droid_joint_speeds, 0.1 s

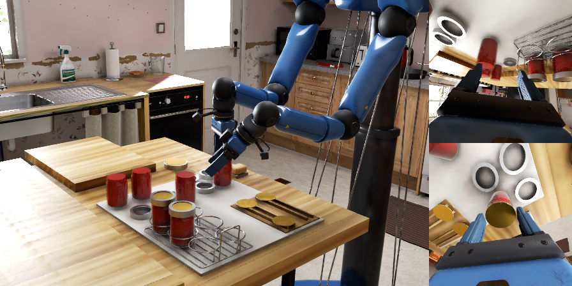R joints -22 33 78 0 -110 -149, 578 -15 120, -1 0 -100, -15 -99 0, 69. L joints 2 26 84 25 -74 -36, 707 147 152, 56 -39 -73, 57 82 0, 77. Torso joints 835. Base. Camera 1396 1382 669, -47 -83 -30, -87 49 1

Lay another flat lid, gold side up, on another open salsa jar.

[0.00, 0.01, -0.01, 0.00, 0.01, 0.00, 0.22, 0.00, 0.00, -0.01, 0.00, 0.00, 0.00, 0.18, 0.000, 0.000, 0.000, 0.00]
